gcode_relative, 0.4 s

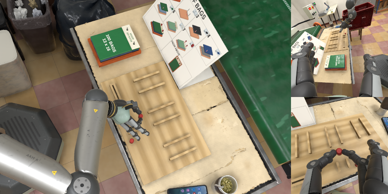R 567 -386 898, 64 -34 -69, -43 -90 5, 12, tips 0 -17 145, 23 78 145, 0 13 146, -23 84 143. L 567 138 1128, 2 -91 -41, -93 14 -35, 126, tips 0 76 145, 23 -74 147, 0 -74 147, -23 -74 147. Base. Camera 281 -616 2013, 29 24 -93, 82 -55 12

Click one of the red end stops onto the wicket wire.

T1 G91 G1 X34.2 Y88.9 Z-1.4 A0.5 B-0.3 C1.2 S0.0
T2 G91 G1 X0.0 Y0.3 Z0.0
